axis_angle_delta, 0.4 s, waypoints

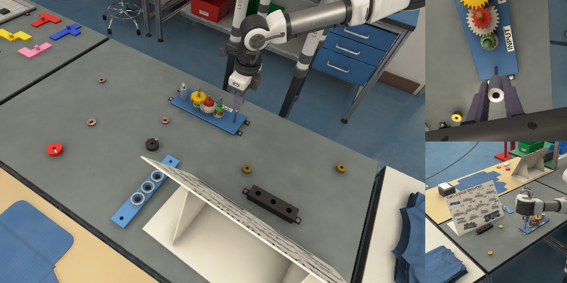R 560 76 103, 0 0 -100, -100 0 0, 21. Base. Camera 1132 273 662, -56 -26 -79, -52 85 9

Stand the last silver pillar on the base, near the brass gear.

position: 0.0 0.0 -0.8; rotation: -0.72 0.65 -0.23 0.5; gripper: 0.0
base: 0.0 0.0 0.0
